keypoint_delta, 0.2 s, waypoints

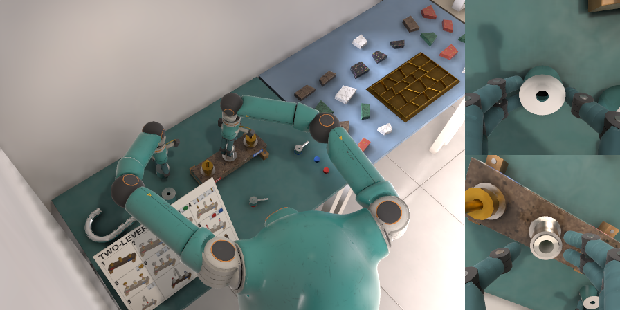R 6 1407 915, 0 100 0, -34 0 -94, 48, tips 0 -33 146, 12 32 147, -12 32 147. L -249 1509 877, 0 100 0, 46 0 -89, 44, tips 0 32 146, 12 -30 147, -12 -29 147. Base. Camera 1545, 1 85 53, 100 -1 0

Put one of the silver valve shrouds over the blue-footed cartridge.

R539477509491500508509500493t500500500i500501500m500501500 L500500500493500514508500486t500490498i500506499m500505499 B500500500
